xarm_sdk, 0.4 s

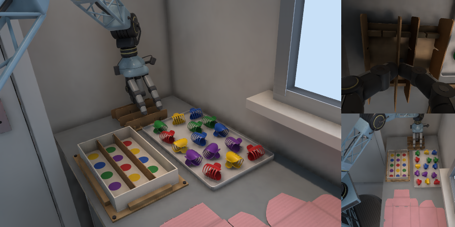R 867 222 67, -5 -8 -100, -49 -87 9, 0, tips 0 -11 175, 30 111 168, 0 7 177, -30 111 168. Base. Camera 47 -392 527, 77 45 -46, 47 -88 -8
arm.set_servo_cartesian([867.5, 222.4, 67.2, 174.6, 0.4, -29.6])
arm.set_gripper_position(0)
arm.move_thumb(0.0, -11.2, 174.8)
arm.move_index(30.3, 110.7, 167.7)
arm.move_middle(0.0, 7.4, 176.5)
arm.move_ring(-30.3, 110.8, 167.6)
base.move(0.0, 0.0, 0.0)

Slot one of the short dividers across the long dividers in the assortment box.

arm.set_servo_cartesian([812.8, 185.7, 111.8, 174.0, 0.5, -29.6])
arm.move_thumb(0.0, 10.3, 164.2)
arm.move_index(30.3, 97.9, 175.5)
arm.move_middle(0.0, -24.6, 157.7)
arm.move_ring(-30.3, 98.0, 175.4)
